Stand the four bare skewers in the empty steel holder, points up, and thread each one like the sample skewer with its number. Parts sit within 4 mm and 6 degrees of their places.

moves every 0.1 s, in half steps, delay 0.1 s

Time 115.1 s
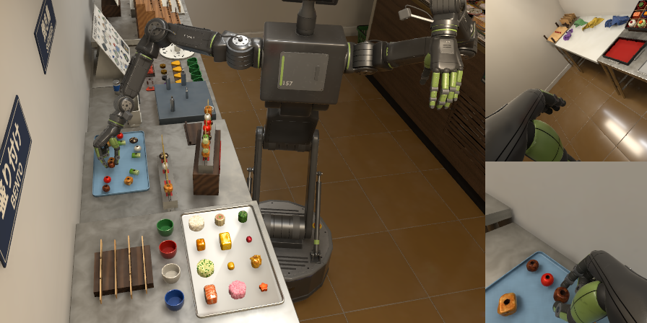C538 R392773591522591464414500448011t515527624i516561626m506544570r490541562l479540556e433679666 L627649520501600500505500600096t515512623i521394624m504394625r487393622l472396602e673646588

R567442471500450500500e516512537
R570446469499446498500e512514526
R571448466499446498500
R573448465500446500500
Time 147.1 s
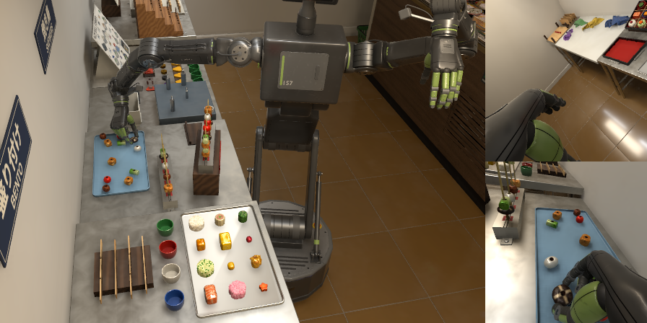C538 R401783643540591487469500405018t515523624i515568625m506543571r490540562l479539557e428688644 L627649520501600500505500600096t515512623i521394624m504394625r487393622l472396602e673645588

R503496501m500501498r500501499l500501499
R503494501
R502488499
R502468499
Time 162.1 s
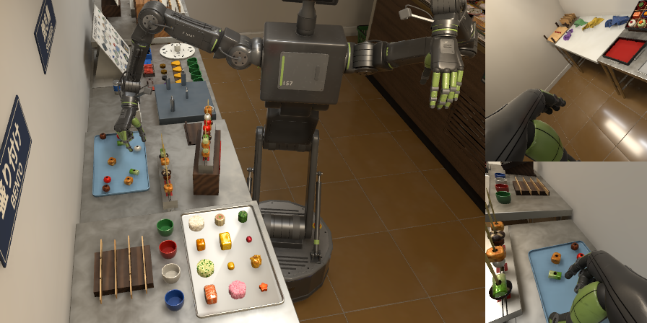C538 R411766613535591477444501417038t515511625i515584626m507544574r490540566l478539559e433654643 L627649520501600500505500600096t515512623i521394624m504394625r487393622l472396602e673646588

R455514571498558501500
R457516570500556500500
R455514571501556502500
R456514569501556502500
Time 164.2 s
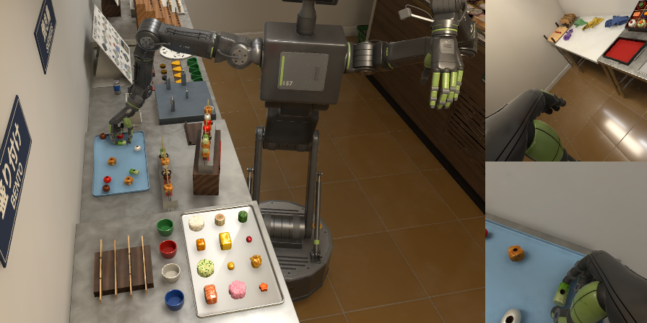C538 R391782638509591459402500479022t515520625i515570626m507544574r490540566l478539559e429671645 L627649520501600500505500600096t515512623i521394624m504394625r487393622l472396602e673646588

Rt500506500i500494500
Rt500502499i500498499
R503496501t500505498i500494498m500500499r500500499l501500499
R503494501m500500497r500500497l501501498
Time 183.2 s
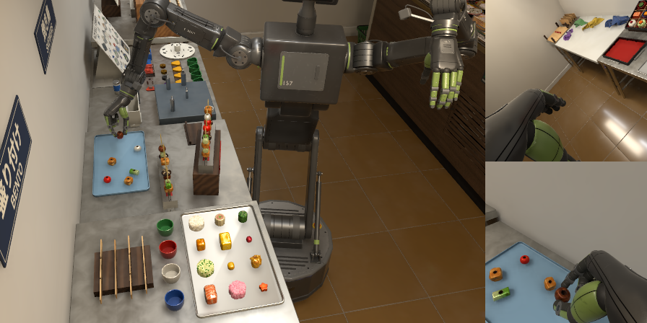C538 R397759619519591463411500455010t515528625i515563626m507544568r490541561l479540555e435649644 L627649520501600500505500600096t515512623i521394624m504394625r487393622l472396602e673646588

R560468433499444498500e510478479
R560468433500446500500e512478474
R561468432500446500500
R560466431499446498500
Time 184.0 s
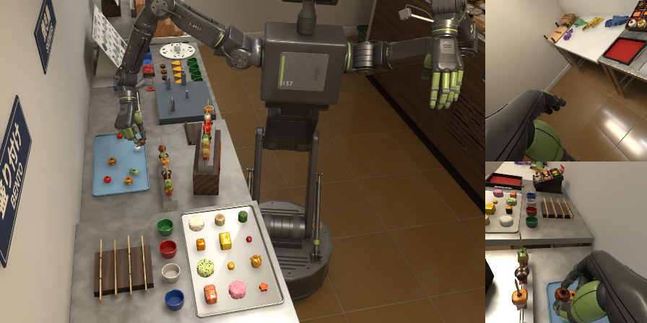C538 R423746590540591489471501404010t515528625i515563626m507544568r490541561l479540555e440639633 L627649520501600500505500600096t515512623i521394624m504394625r487393622l472396602e672646588

R561466432499448498500
R560466433499450498500e517490444
R553472445500456500500
R539480461500466500500
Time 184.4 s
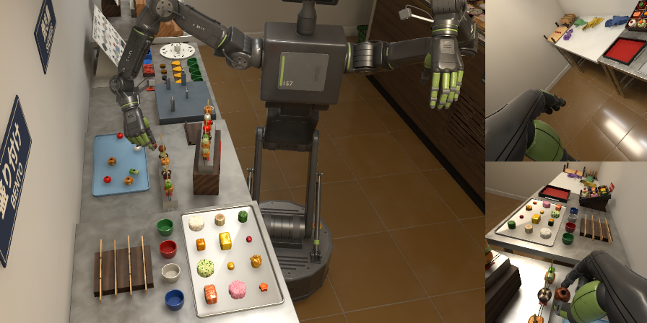C538 R435739576542591505510501400010t515529625i515563626m507544568r490541561l479540555e444636623 L627649520501600500505500600096t515512623i521394624m504394625r487393622l472396602e672646588

R523488480499482498500
hold
R499496503
hold
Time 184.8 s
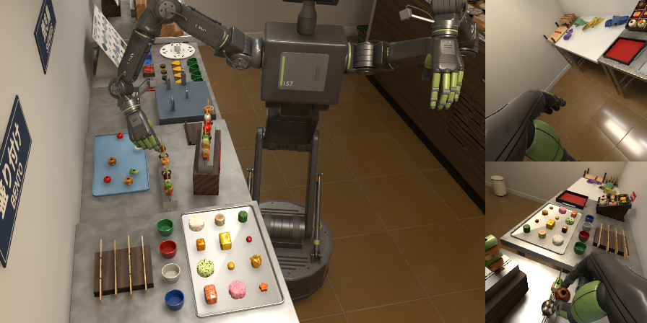C538 R439738572542590510521501402010t515529625i515563626m507544568r490541561l479540555e445635618 L627649520501600500505500600096t515512623i521394624m504394625r487393622l472396602e673646588

R504498502
R523504499498500501500
R538508500
R531510499
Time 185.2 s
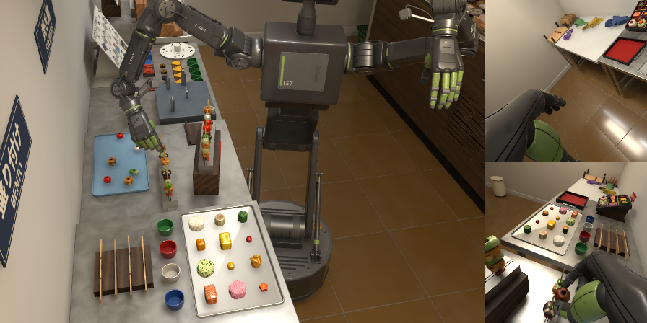C538 R442739572541591509521500402010t515529625i515563626m507544568r490541561l479540555e445635618 L627649520501600500505500600096t515512623i521394624m504394625r487393622l472396602e673646588

R513514501
R502522503
R499530503
R499538503
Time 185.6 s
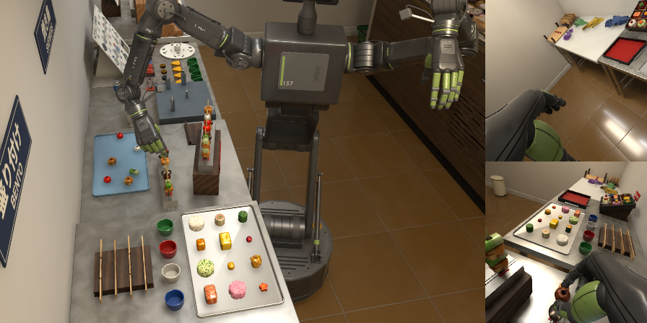C538 R444743572541591509521500402010t515529625i515563626m507544568r490541561l479540555e444637619 L627649520501600500505500600096t515512623i521394624m504394625r487393622l472396602e673646588

R501546502
R501556502
R501562502
R501550502
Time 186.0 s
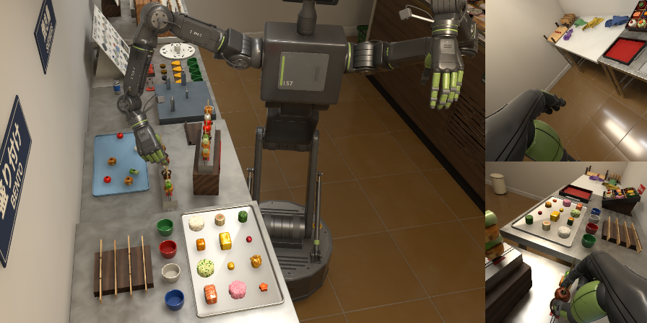C538 R444754572541591509521500402010t515529625i515563626m507544568r490541561l479540555e439645618 L627649520501600500505500600096t515512623i521394624m504394625r487393622l472396602e673646588

R501530502e490526495
R501512502
hold
hold
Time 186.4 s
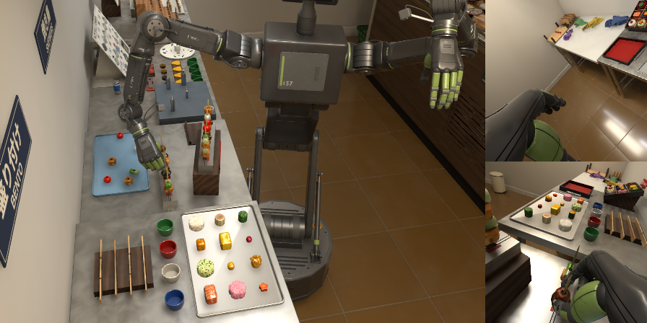C538 R444760572541591509521500402010t515528625i515563626m507544568r490541561l479540555e436652618 L627649520501600500505500600096t515512623i521394624m504394625r487393622l472396602e673646588

hold
Rt500504499i500496499r500500499
R501500502t500501500i500499500r500500499
Rt500499500i500501500r500500501
R498496501t500497500i500503500r500500501
R480486499t500495500i500505500
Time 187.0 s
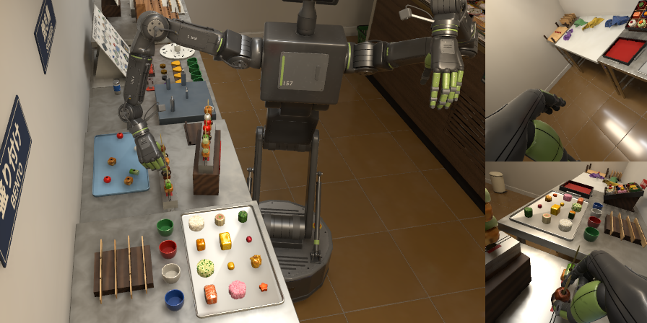C538 R444760572541591509521500402012t515527625i515564626m507544568r490541561l479540555e436652618 L627649520501600500505500600096t515512623i521394624m504394625r487393622l472396602e673646588

R459478495t500484499i500517499m500500502r500500502l500500502
R436484500500508500500i500517499m500499503
R422498512500516500500t500491500i500511500m499500504r500500502
R417520527500526500500m499500504r500500502l500500502
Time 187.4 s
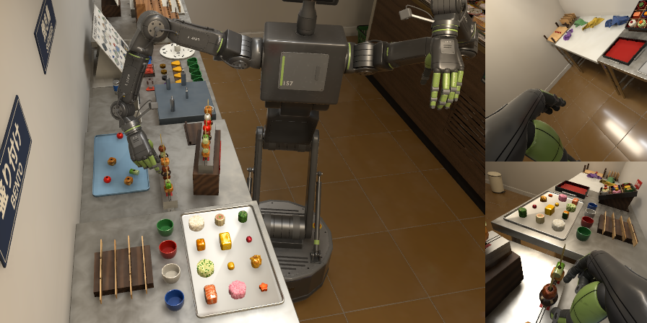C538 R436758571541591508519500402032t515514624i515578625m507543570r490540563l478540557e436652617 L627649520501600500505500600096t515512623i521394624m504394625r487393622l472396602e673646588

R419538537500534500500r500500502
R420548542500538500500
R424548541500536500500r500500501l501499501
R437540535499530503500
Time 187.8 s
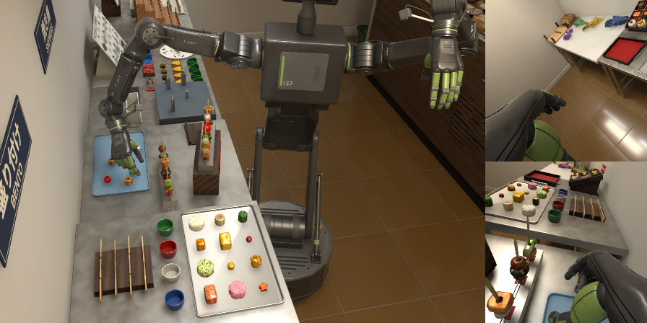C538 R418765577543590499496500400036t515512625i515582626m506543574r490540565l478540559e431661624 L627649520501600500505500600096t515512623i521394624m504394625r487393622l472396602e673646588

R455528526499524503500
R477512512
R494502506500504500500
hold
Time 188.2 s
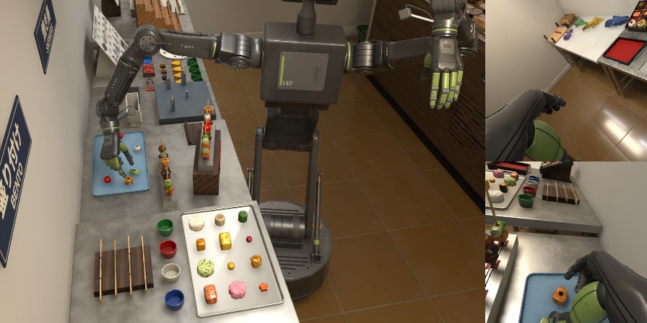C538 R408772582542591491479500402036t515512625i515582626m506543574r490540566l479539559e429669629 L627649520501600500505500600096t515512623i521394624m504394625r487393622l472396602e673646588

hold
R501510494501514502500t500504500i500496500
R502526489500526500500
R504534491498526501500t500504500i500495500
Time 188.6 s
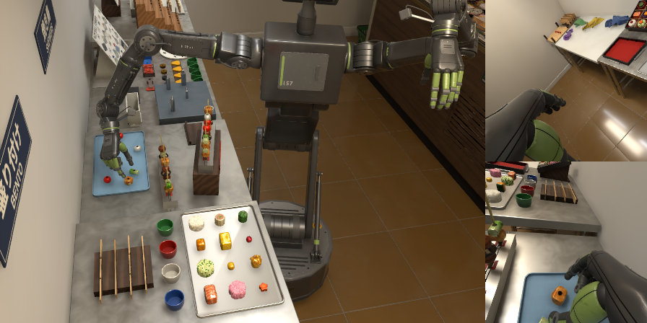C538 R407773582541591490475500403035t515513625i515581626m506543574r490540566l479539559e429669629 L627649520501600500505500600096t515512623i521394624m504394625r487393622l472396602e673646588

R504536495498520501500t500504500i500494500
R502530496500512500500t500504500i500494500
R502522499t500504499i500493499
Rt499505499i499493499
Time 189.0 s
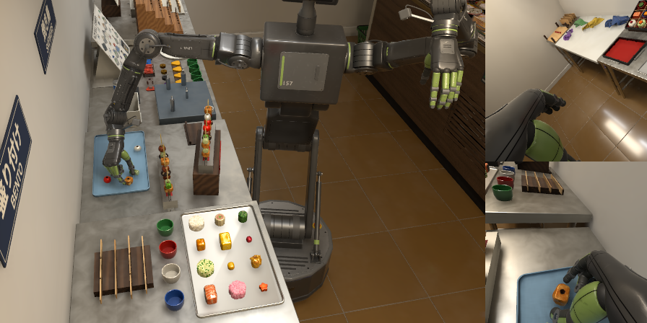C538 R408781580539590484461500408026t516518625i515574626m506543574r490540566l479539559e428675633 L627649520501600500505500600096t515512623i521394624m504394625r487393622l472396602e673646588

Rt499504500i499494500
Rt500504500i500496500
Rt500504500i500495500
Rt500504500i500494500
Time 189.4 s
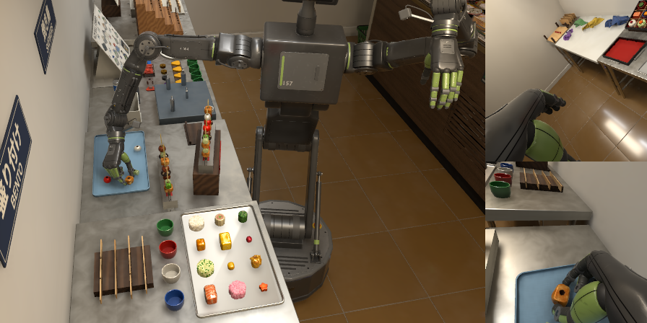C538 R408782580539590484461501408018t515523624i515567626m506543574r490540566l479539559e428676634 L627649520501600500505500600096t515512623i521394624m504394625r487393622l472396602e673646588

Rt500502499i500496499
R504496502t501504499i501496498m500500498r500500498l500500498
R504494502t501507499i501494499m500500497r500500497
R501492502m500500497r500500497l500500497
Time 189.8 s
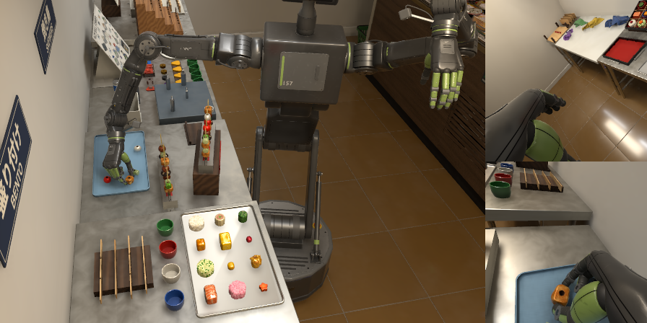C538 R408782580539590484461501408016t515523624i515565625m506543574r490540565l479539559e428676634 L627649520501600500505500600096t515512623i521394624m504394625r487393622l472396602e673646588

R501488502t500506499m500500497r500500497l500501498
R504466500e505464475
R511442495498496501500
R529426482500486500500
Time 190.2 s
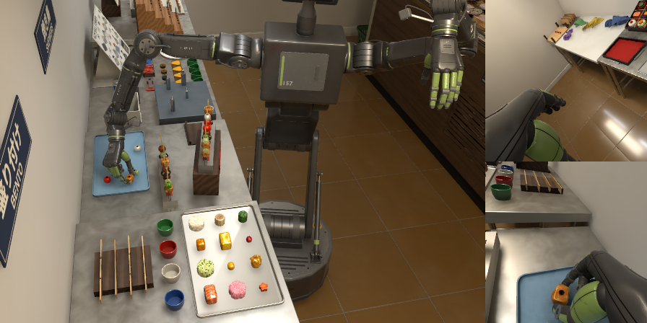C538 R408779580539590484461500408015t515524624i515565626m506544570r490540562l479540556e428672632 L627649520501600500505500600096t515512623i521394624m504394625r487393622l472396602e673646588

R549422469500476500500
R564422459500468500500m500500499r500501499l500500499
R571424452500462500500
R575424450500462500500
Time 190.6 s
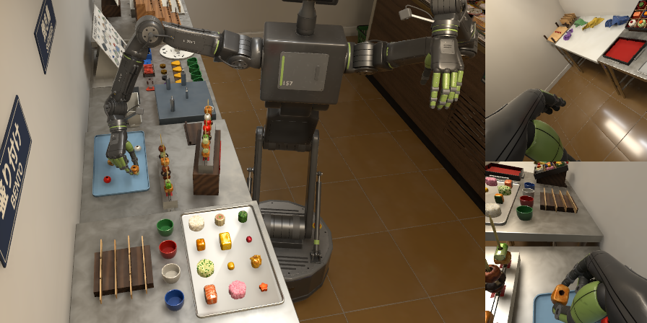C538 R417763574541591490475500403015t515524624i515565626m506544569r490541561l478540556e433657624 L627649520501600500505500600096t515512623i521394624m504394625r487393622l472396602e673646588

R573426451502462499500
R573424451500462500500e543446449
R572426454499464498500
R562438460499470498500
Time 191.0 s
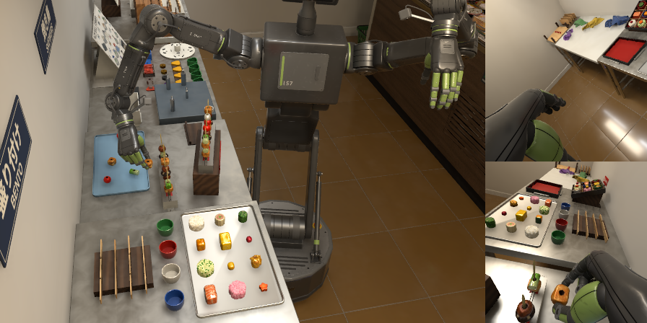C538 R432748563542591502504500400015t515524624i515565626m506544569r490541561l478540555e441644614 L627649520501600500505500600096t515512623i521394624m504394625r487393622l472396602e673646588

R547452470502476499500
R526472486
R508490497500496500500
R501498502
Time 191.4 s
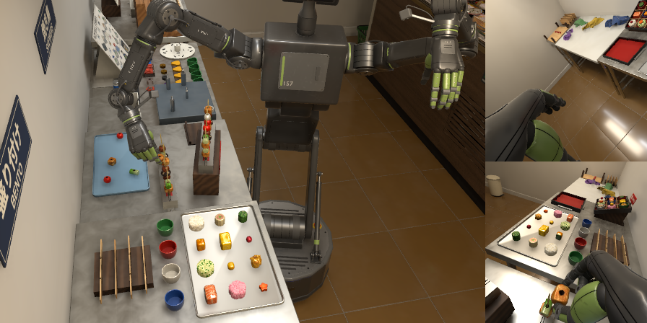C538 R442738556541591510521501402015t515524624i515565626m506544569r490541561l478540555e447638609 L628649520501600500505500600096t515512623i521394624m504394625r487393622l472396602e673646588

hold
R503498501
R520502501e494502509
R534508502e490502518
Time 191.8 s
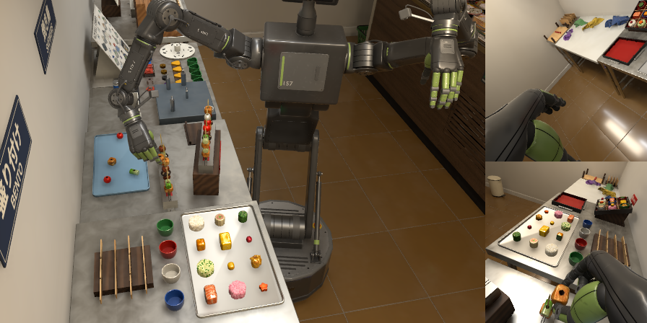C538 R442738556541591509521501402015t515524624i515565626m506544569r490541561l478540555e447638609 L627649520501600500505500600096t515512623i521394624m504394625r487393622l472396602e673646588

R525512503
R511514502
R501522502
R500530500
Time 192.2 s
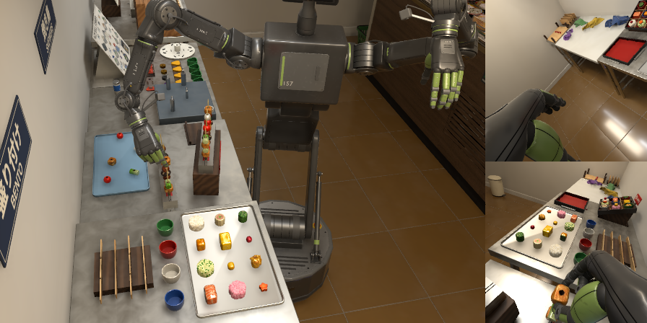C538 R447740556541591510521501402015t515524624i515565626m506544569r490541561l478540555e446639611 L627649520501600500505500600096t515512623i521394624m504394625r487393622l472396602e673646588

R498538501
R499546503
R502554503
R502560503
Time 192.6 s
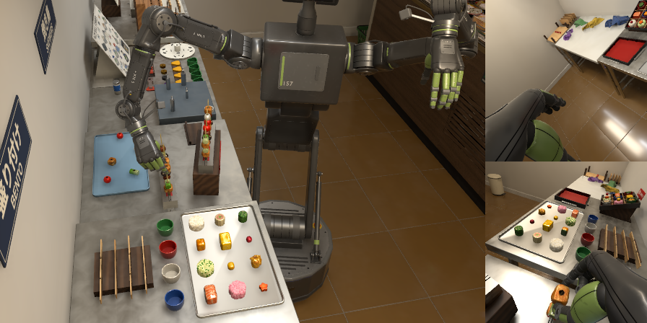C538 R447749556541591510521501402015t515524624i515565626m506544569r490541561l478540555e442645610 L627649520501600500505500600096t515512623i521394624m504394625r487393622l472396602e673646588

R501548502
R501530502498500501500
R501512502
hold
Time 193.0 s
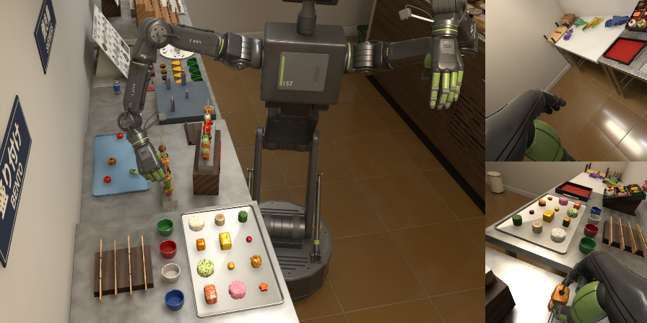C538 R447760556541591510521501402015t515524624i515565626m506544569r490541561l478540555e438654609 L627649520501600500505500600096t515512623i521394624m504394625r487393622l472396602e673646588

hold
hold
Rt500503500i500497499
R503500501t500499500i500499500
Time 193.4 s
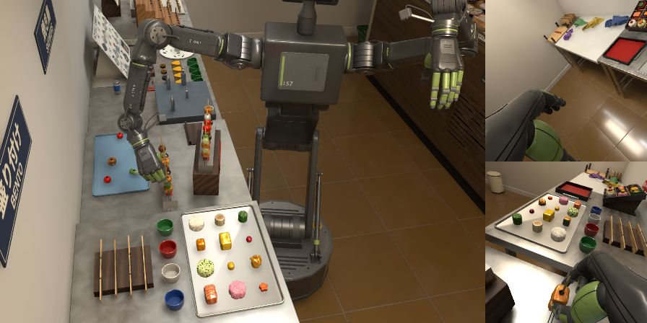C538 R447760556541591509521500402015t515524624i515565626m506544569r490541561l478540555e438654610 L627649520501600500505500600096t515512623i521394624m504394625r487393622l472396602e673646588

R503498501t500498500i500502500
R498494501t500496500i500505500
R477484498t500490500i500514499m500500501r500500501l500500501
R455474496500502500500t500488500i500515499m500500502r500500502l500500502
